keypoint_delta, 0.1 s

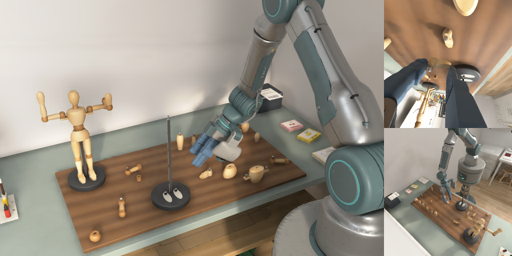R 17 758 1065, -56 82 -8, 14 1 -99, 44. Camera 844, 0 51 86, 100 0 0

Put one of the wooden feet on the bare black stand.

R471494452496500470513499483
